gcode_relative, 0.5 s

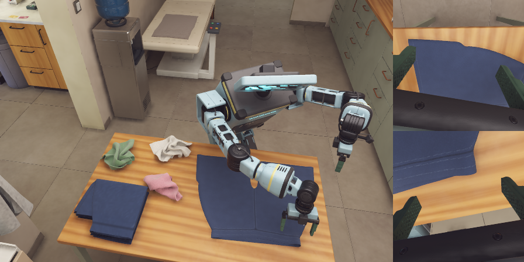R 720 -151 895, 21 -13 -97, 55 83 1, 110. L 575 139 1055, 6 4 -100, 69 -72 2, 110. Base. Camera 1096 -764 2033, -66 28 -69, 39 92 0

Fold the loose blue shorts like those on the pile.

T2 G91 G1 X-17.3 Y7.5 Z-43.2 A-1.8 B-1.6 C27.3 S110.0
